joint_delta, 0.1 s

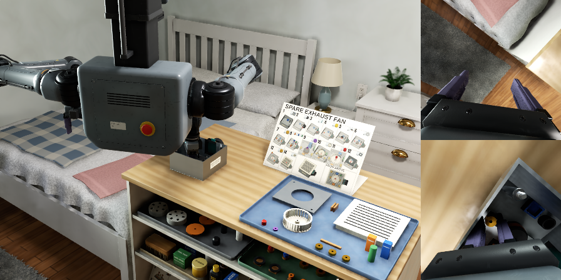R joints 94 12 -128 99 -52 0 -117, 410 -64 39, -4 2 -100, 92 39 -3, 27. L joints 104 83 -110 128 -84 -3 -46, 331 401 181, 1 0 -100, 0 -100 0, 94. Torso joints 491. Base. Camera -1273 -488 1004, 88 18 -44, 20 -98 2

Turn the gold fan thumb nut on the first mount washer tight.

R500500500500500500500473
